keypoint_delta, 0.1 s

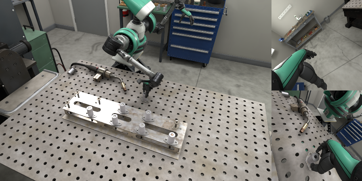R 65 855 985, -13 99 -3, -21 0 98, 26, tips 15 18 124, 15 75 125, 6 43 74, -10 40 66, -21 39 59. L 476 685 1807, 0 100 0, -92 0 40, 96, tips 15 12 123, 21 -106 124, 4 -106 125, -13 -107 122, -28 -104 102. Base. Camera 916, 0 64 77, 100 0 0

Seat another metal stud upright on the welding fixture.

R498505498499501505501501494t500504500i500495500m500500500r500500500l500501499 L500500500
